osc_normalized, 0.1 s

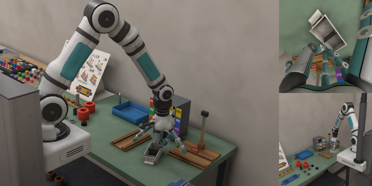R 508 -163 64, 8 0 -100, 94 33 7, 10, tips 0 -12 146, 112 -36 129, 8 11 147, -8 10 147, -112 -37 130. Base. Camera -561 -976 852, 69 62 -38, 68 -73 4

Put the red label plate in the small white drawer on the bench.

[0.100, -0.089, 0.012, 0.010, -0.016, -0.050, 0.87, 0.000, 0.000, 0.000, 0.000, 0.000, 0.000, 0.000, 0.000, 0.000, 0.000, 0.000, 0.000, 0.000, 0.000, 0.000, 0.000, 0.000, 0.000]
